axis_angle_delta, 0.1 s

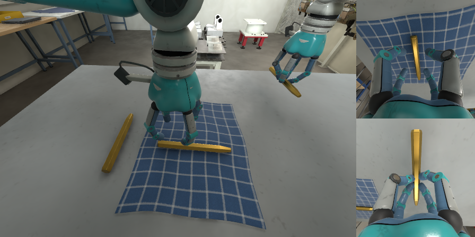R 582 -276 952, 1 2 -100, -65 -76 -2, 14, tips 0 -11 121, 17 0 122, 0 16 122, -12 0 122. L 345 34 950, 0 0 -100, 79 62 0, 55, tips 0 34 123, 34 0 123, 0 -34 123, -34 0 123. Base. Head 6 45. Camera 157 9 1167, 70 7 -71, 10 -99 0

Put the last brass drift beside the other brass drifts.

right position: 0.0 0.0 0.1; gripper: 0.0; thumb: -0.1 1.8 -1.2; index: -3.0 0.2 -2.4; middle: -0.4 -3.4 -2.6; ring: 3.0 0.2 -2.4
left position: 0.0 1.4 0.1; rotation: 0.00 0.01 -1.00 8.8; gripper: 5.6; thumb: 0.0 0.0 0.0; index: 0.1 0.0 0.0; middle: 0.0 -0.1 0.0; ring: -0.1 0.0 0.0
base: 0.0 0.0 0.0
